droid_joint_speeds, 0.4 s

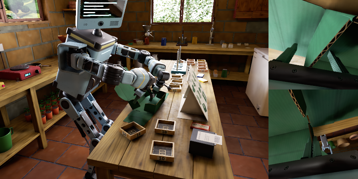R joints 108 31 -105 95 -68 80 70, 402 -120 833, -48 11 -87, -20 -98 -1, 2. L joints 99 14 -97 65 96 -92 -137, 491 103 779, -40 7 -92, -14 -99 -1, 90. Torso joints 421. Base. Camera 713 -1303 1406, -24 90 -37, 97 25 -2

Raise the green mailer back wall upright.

[-0.23, -0.28, 0.07, -0.89, 0.49, 0.55, -0.53, 1.00, 0.00, 0.00, 0.00, 0.00, 0.00, 0.00, 0.00, 0.18, 0.000, 0.000, 0.000, 0.000]
